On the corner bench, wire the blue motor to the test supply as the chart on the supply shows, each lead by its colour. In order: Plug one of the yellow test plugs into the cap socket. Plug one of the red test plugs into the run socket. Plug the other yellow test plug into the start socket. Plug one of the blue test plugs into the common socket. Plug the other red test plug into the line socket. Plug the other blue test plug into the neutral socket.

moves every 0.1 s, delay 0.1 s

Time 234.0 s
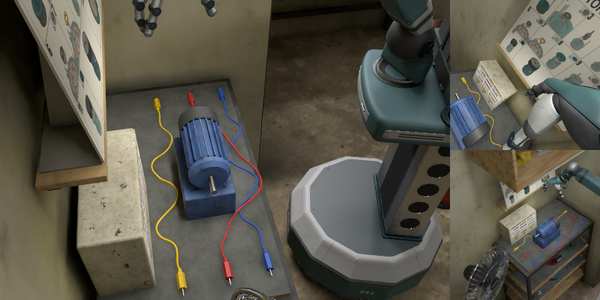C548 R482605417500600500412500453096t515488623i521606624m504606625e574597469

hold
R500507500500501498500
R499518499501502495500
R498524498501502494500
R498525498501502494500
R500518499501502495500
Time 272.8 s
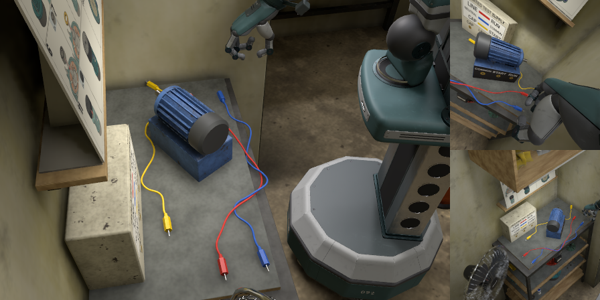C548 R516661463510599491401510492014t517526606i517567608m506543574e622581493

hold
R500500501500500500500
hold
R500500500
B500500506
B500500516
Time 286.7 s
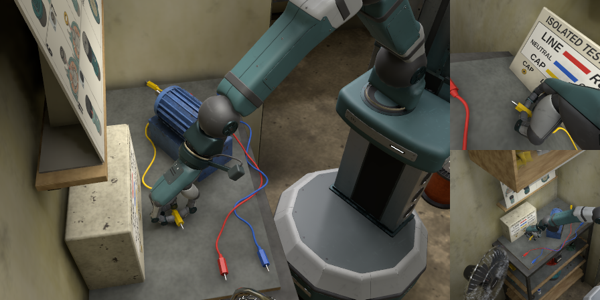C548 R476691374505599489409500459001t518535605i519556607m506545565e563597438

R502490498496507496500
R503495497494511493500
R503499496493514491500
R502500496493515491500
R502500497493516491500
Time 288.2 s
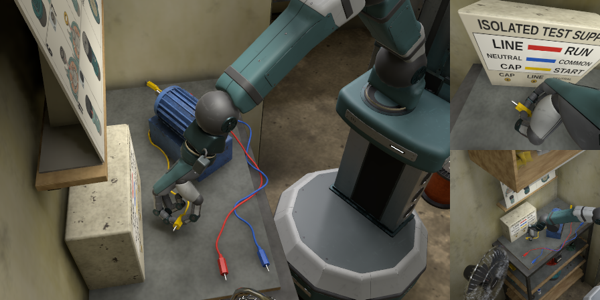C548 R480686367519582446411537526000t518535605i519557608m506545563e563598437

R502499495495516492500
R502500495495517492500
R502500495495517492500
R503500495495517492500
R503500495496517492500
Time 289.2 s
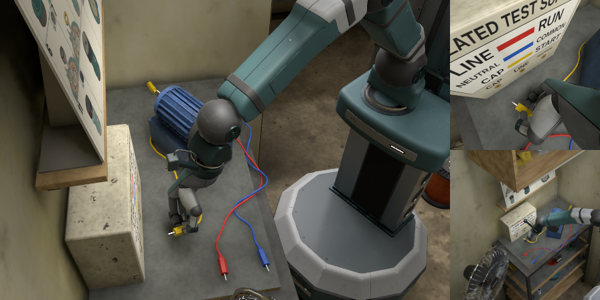C548 R482685361501568427452564560000t518535606i519556607m506545563e563599434

R503499494497517493500
R503499494497517493500
R503499494498516493500
R503499495498513495500
R502500496499510496500
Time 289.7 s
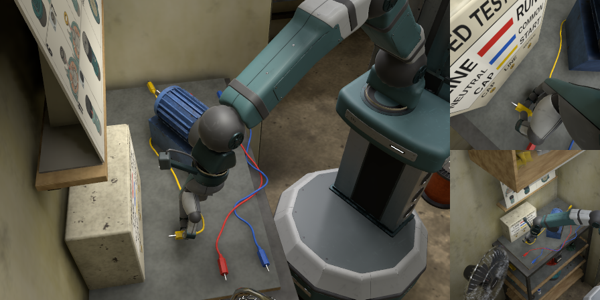C548 R483685358486565426480572567000t517535606i519556607m506545563e563600431

R501500498499506498500
hold
hold
R502499491499502499500
R503499481498504499500
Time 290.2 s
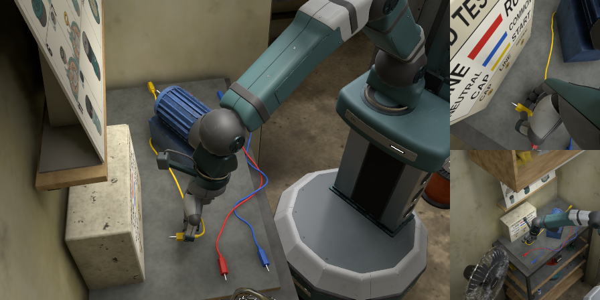C548 R483685357481565426489573567000t517535606i519556607m506545563e563601430

R503499476498506498500t504526482i506475481
R503499475498506498500
R503499476497506499500
R503499480497505499500
R502499488
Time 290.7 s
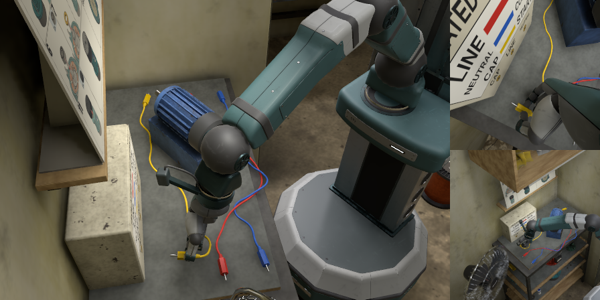C548 R484684345476563426497576565000t517535606i519556607m506545563e562605424

R501500496
hold
hold
hold
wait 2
R497500504503499498500
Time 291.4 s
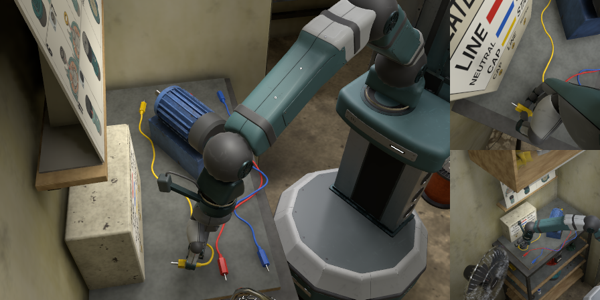C548 R484684342474562425499577564000t517535606i519556607m506545563e562606423

R492501509506497496500
R487503515508495495500
R485504518509493494500
R485504518509493493500
R486504516508494493500
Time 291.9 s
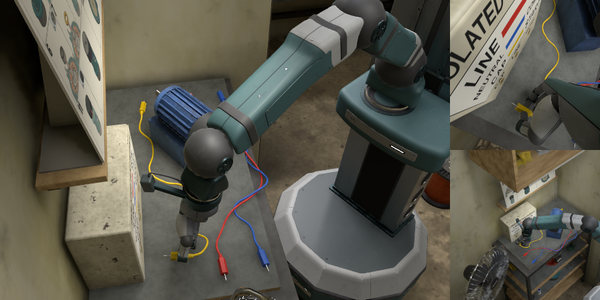C548 R480685348484570431500570571000t517535606i519556608m506545563e557611422

R488504513505496495500
R491503510503498497500
R495502506501499499500
hold
hold
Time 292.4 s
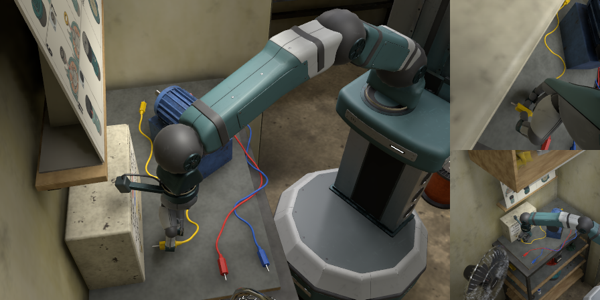C548 R475687355494577437500564577000t517535606i519556608m506545563e551618421

hold
R495500499
R491500498
R489501498
R491500498500499500500
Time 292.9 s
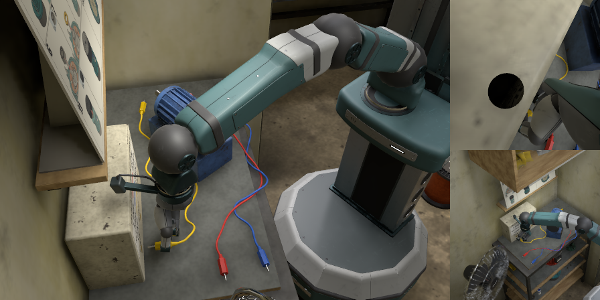C548 R473687354494577437500564577000t517535606i519556608m506545563e549620421

R493500498
R494500499
R495500499
R495500499
hold
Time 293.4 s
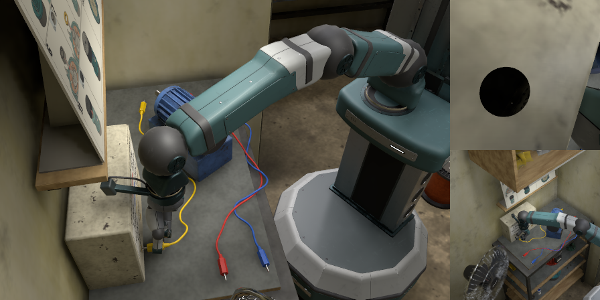C548 R470687353494577437499563577000t516535606i519556608m506545563e546625419

hold
hold
hold
R497499500
R496499500
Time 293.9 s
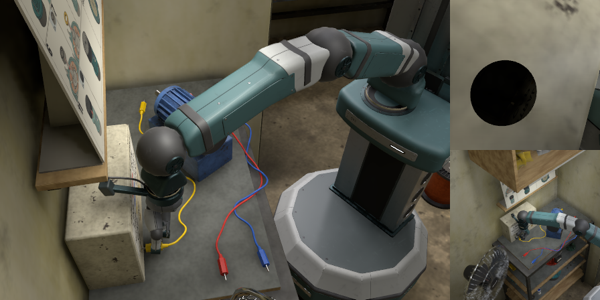C548 R469687353494577437499563577000t516535606i519556608m506545563e546626419

R495499500
R494499500500500500500
R493499499
R492500499
R491499498
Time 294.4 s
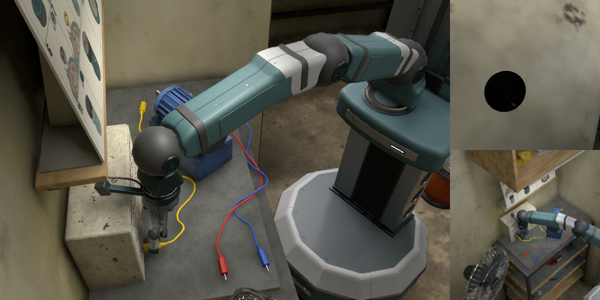C548 R468687353494577437500563578000t515536605i519556608m506545563e545629419

R491499498
hold
R495499500
hold
hold
R498499501
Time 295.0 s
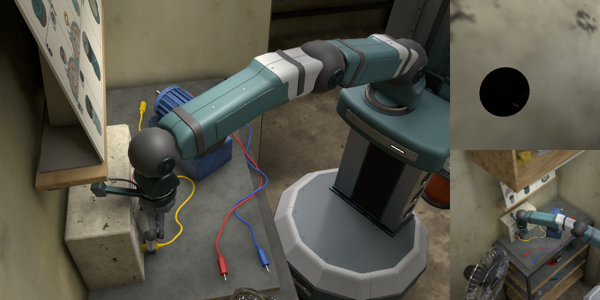C548 R466687353494577437500563578000t514536605i519556608m506545563e543632418

R500499501500499500500
R500499501
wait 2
Rt505520487i505480486
Rt502507496i502492496
Rt500499500i500501500
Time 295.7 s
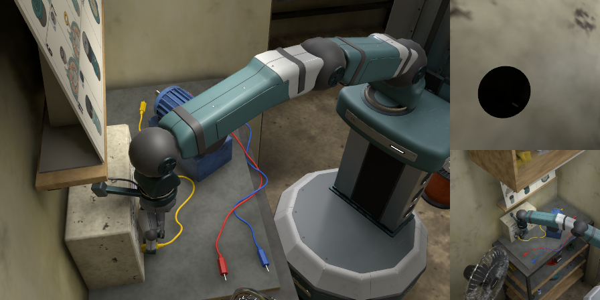C548 R467687353495577437499563578000t515536605i518556608m506545563e544630418

Rt500497501i500502500
Rt500495500i499504499
Rt501490500i498509499m500499505
Rt502490500i498509499m500498507
Rt502497500i499505499m500498507
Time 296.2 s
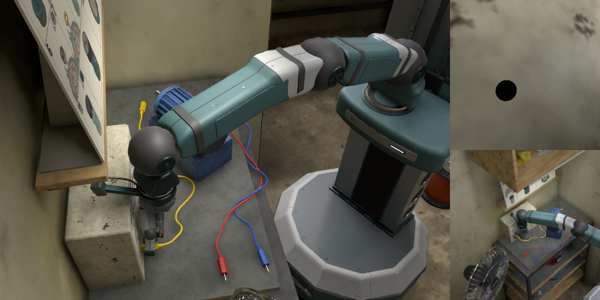C548 R466687353495577437499563578014t515526606i517566608m506543567e544631419

Rt502501500i500501500m500500506
Rt501503500i500499500m500501504
Rm500501503
hold
hold
R506493505t500499500i500501500
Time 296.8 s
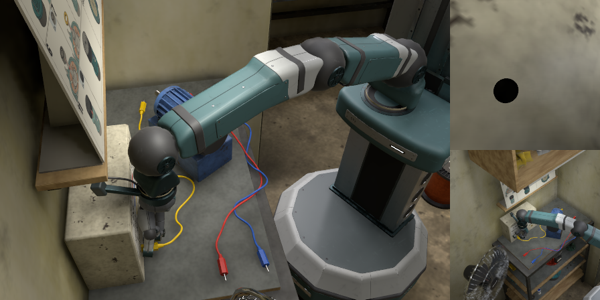C548 R467687353495577437499563578013t517527606i517567607m506543574e544631419

R513486510
R517478514499497501500
R516475516499493502500
R512473523498488504500
R508473529498485506500
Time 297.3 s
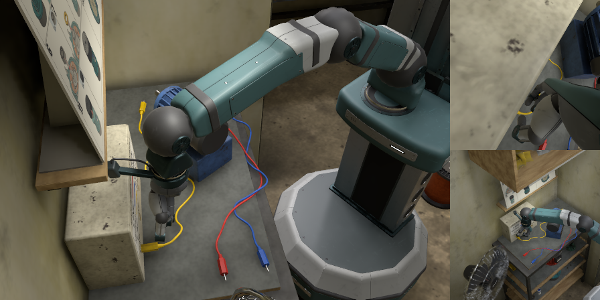C548 R472679358496577436494564577014t517526606i517568608m506544574e550616424

R505475532498483507500
R503477533499482508500
R501479535500481508500
R500481537501482508500
R499484538502482508500
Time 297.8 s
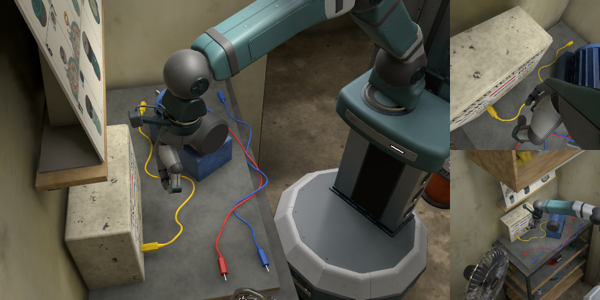C548 R476667374506575434463563569014t517526606i517568608m506544574e561599438

R499485538503482508500
R498486539503483508500
R498487540504483509500
R499488540505483509500
R499488540505483509500
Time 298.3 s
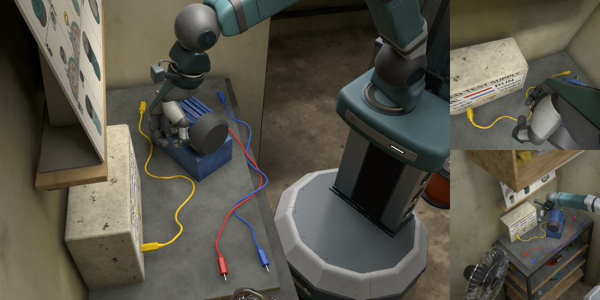C548 R476659394514580442435552555014t517526606i517568608m506544574e569590449

R498489540506484509500
R498490540507484509500
R499492539508484509500
R499494539508484509500
R499496539509485509500
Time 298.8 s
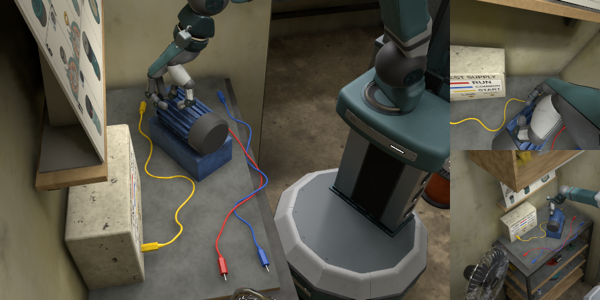C548 R476654415516588456414534537014t517526606i517568608m506544574e578586457

R499497538510485508500
R499501537510485508500
R499505535511485508500
R501510533511486507500
R502515531511486507500
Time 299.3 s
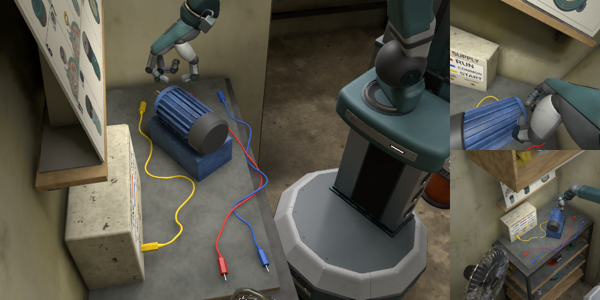C548 R475654435511596476402515516014t517526606i517568608m506544574e584583462

R502520529512486506500
R503523528512485506500
R504527527513485506500
R505528525513486506500
R505529525513486505500
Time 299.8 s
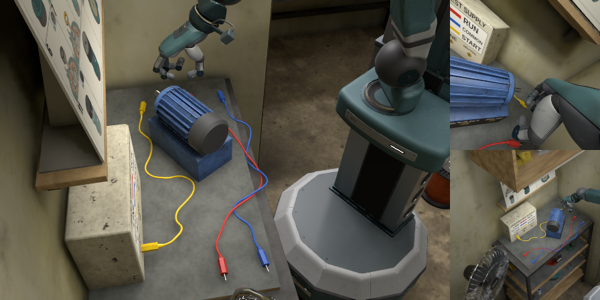C548 R477666451502600502401502489014t517526606i517568608m506544574e587583465

R504530524513486504500
R504530523513487504500
R504527520512489504500
R504521516509491503500
R503515512507494502500
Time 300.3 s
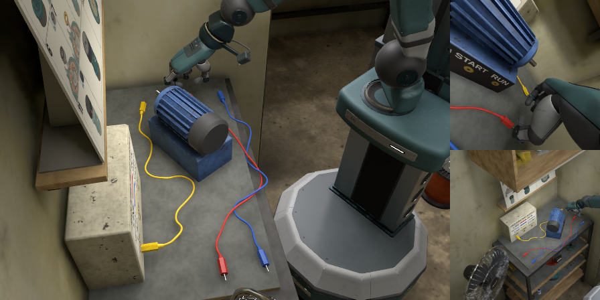C548 R479680462493597521405500469014t517526606i517568608m506544574e585583466

R502508507504497501500
hold
hold
R500500500500500500500
R500502500
R500509498500499500500
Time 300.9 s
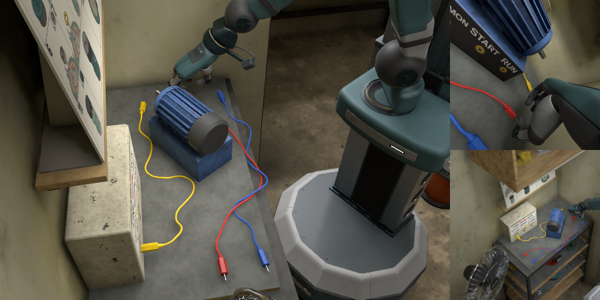C548 R480684466489596527407500463014t517526606i517568608m506544574e584583466

R501517496
R501520496501498500500
R501519497
R501516498
R501512498
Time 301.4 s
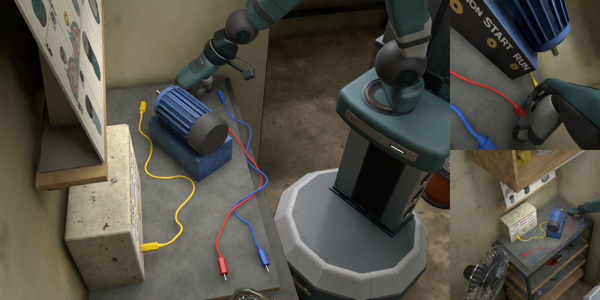C548 R480691464489595528408500461014t517526606i517568608m506544574e580585466

R501507499
hold
Ri500500501
hold
Rt501505500i501496501
hold
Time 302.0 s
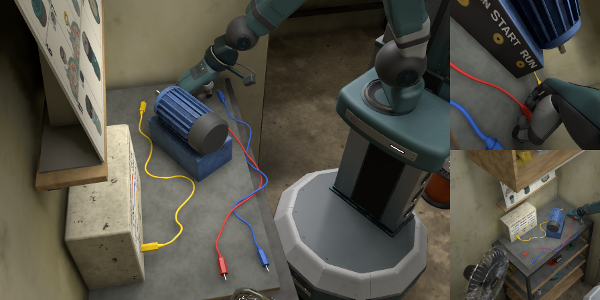C548 R480694464488595527408500461014t517526606i517567607m506544574e578585466

Ri501496500
Ri500495500
Rt500501500
Rt500501500i500496500
Rt500497500i501496501
Ri501496501
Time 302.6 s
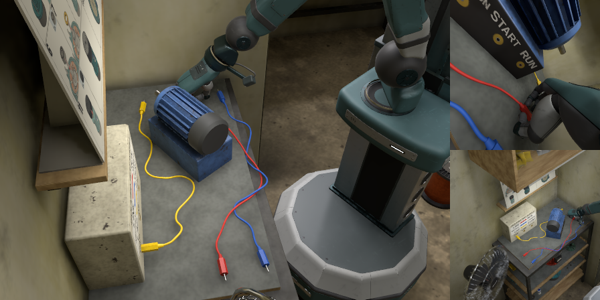C548 R480694464488595527408500461006t518532606i518563607m506544574e578585466

Ri501496501
Ri500495500
Ri500495500
Rt500499500i500495500
Ri501495500
